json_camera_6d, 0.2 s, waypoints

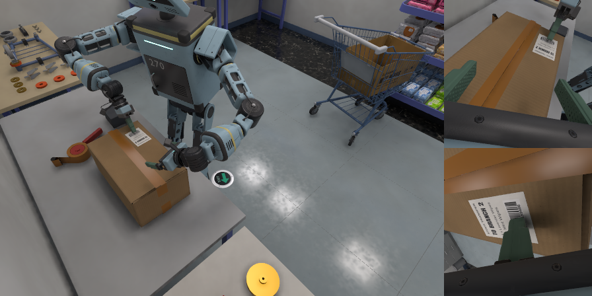R -431 -88 1308, 35 87 34, -56 -9 83, 0. L -249 25 1065, -77 -6 64, 53 -62 58, 110. Base. Camera 1098, -1 -68 -73
{"right": {"position": [-0.431, -0.088, 1.308], "rotation": [-0.753, 0.477, -0.454, -0.557, -0.093, 0.825], "gripper": 0.000}, "left": {"position": [-0.249, 0.025, 1.065], "rotation": [-0.363, -0.779, -0.511, 0.528, -0.624, 0.576], "gripper": 0.110}, "base": [0.000, 0.000, 0.000]}

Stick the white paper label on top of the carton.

{"right": {"position": [-0.430, -0.083, 1.311], "rotation": [-0.753, 0.479, -0.451, -0.557, -0.098, 0.825], "gripper": 0.000}, "left": {"position": [-0.249, 0.026, 1.064], "rotation": [-0.363, -0.779, -0.511, 0.528, -0.624, 0.576], "gripper": 0.110}, "base": [0.000, 0.000, 0.000]}
